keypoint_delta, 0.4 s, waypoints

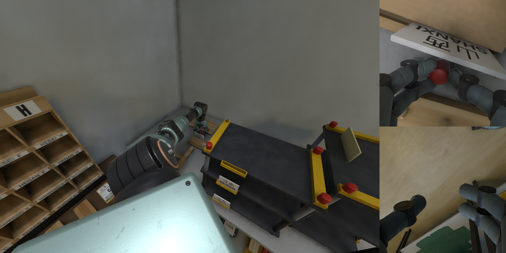R 288 745 -284, 15 98 -9, -22 13 97, 36, tips 0 -27 145, 12 26 147, -12 26 147. L 84 667 707, 8 99 8, -95 6 31, 10, tips 0 13 143, 12 -14 145, -12 -14 145. Base. Head 65 40. Camera 1489, 0 64 76, 100 0 0

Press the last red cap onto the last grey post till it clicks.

R500500500501500496499501504t500500500i500500500m500500500 L502474499509499497490500503t500480490i500517493m500518493 B500500500
